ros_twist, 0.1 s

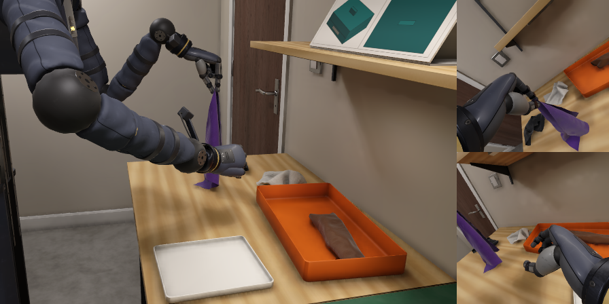R 482 -130 172, 7 82 -56, 98 4 17, 21, tips 15 22 124, 15 72 125, 6 44 74, -10 40 66, -22 39 60. L 502 141 323, 25 1 -97, -97 0 -25, 0, tips 16 -39 125, 17 -53 126, 6 -45 63, -10 -43 56, -22 -42 51. Base. Camera 265 -1173 520, 20 94 -28, 98 -20 2

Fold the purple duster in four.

right_twist: {linear: {x: 0.000, y: 0.000, z: 0.000}, angular: {x: 0.00, y: 0.00, z: 0.00}}
right_gripper: {position: 0.021}
right_thumb: {thumb_x: 0.000, thumb_y: 0.000, thumb_z: 0.000}
right_index: {index_x: 0.000, index_y: 0.000, index_z: 0.000}
right_middle: {middle_x: 0.000, middle_y: 0.000, middle_z: 0.000}
right_ring: {ring_x: 0.000, ring_y: 0.000, ring_z: 0.000}
right_little: {little_x: 0.000, little_y: 0.000, little_z: 0.000}
left_twist: {linear: {x: 0.000, y: 0.000, z: 0.000}, angular: {x: 0.00, y: 0.00, z: 0.00}}
left_gripper: {position: 0.001}
left_thumb: {thumb_x: 0.000, thumb_y: 0.000, thumb_z: 0.000}
left_index: {index_x: 0.000, index_y: 0.000, index_z: 0.000}
left_middle: {middle_x: 0.000, middle_y: 0.000, middle_z: 0.000}
left_ring: {ring_x: 0.000, ring_y: 0.000, ring_z: 0.000}
left_little: {little_x: 0.000, little_y: 0.000, little_z: 0.000}
cmd_vel: {linear: {x: 0.000, y: 0.000}, angular: {z: 0.00}}
